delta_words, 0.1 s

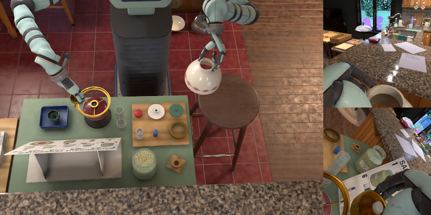R -296 1153 630, 0 100 1, 72 0 -70, 47, tips 12 8 104, 18 68 105, 3 67 105. L 213 966 677, -48 70 -53, -75 0 66, 33, tips 12 -7 104, 12 -69 105, 5 -38 52. Base. Camera 1432, 4 89 45, 100 -4 0

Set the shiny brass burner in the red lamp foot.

R right 1 down 9 near 4 ccw 9 close 15t503536490i499477494m501486496 L up 1 tipaway 0 close 15t503471494i504529493m500500500
